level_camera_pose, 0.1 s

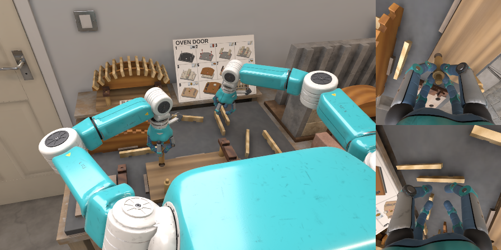R 168 636 871, -4 97 24, -63 16 -76, 37, tips 0 -25 123, 25 0 123, 0 25 123, -25 0 123. L -80 644 622, -1 100 0, 100 1 -3, 15, tips 0 15 122, 14 0 122, 0 -14 122, -14 0 122. Base. Camera 1551, 2 64 77, 100 -3 0
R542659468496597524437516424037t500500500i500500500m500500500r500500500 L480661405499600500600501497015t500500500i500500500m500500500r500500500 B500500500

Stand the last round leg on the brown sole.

R542661470496597525442518420037 L480661405499600500600501497000t500473480i462500465m500538465r538500465
